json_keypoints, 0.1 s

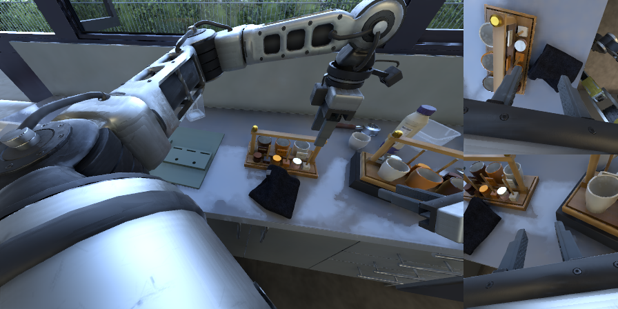R 502 -53 124, 40 71 -58, 87 -49 0, 41. L 462 143 204, 2 -1 -100, -83 -55 -1, 54. Base. Head 48 45. Camera 95 60 438, 48 52 -71, 74 -67 0
{"right": {"points": [454.4, -138.8, 192.6, 475.4, -38.2, 123.5, 528.7, -67.8, 123.6]}, "left": {"points": [460.3, 143.8, 324.2, 431.3, 122.6, 203.9, 493.1, 163.4, 204.6]}, "base": [0.0, 0.0, 0.000], "head": [0.831, 0.785]}

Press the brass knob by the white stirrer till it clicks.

{"right": {"points": [454.4, -139.1, 192.7, 475.5, -38.5, 123.6, 528.8, -68.2, 123.6]}, "left": {"points": [424.4, 142.9, 334.3, 391.5, 120.0, 214.3, 458.3, 164.0, 214.2]}}
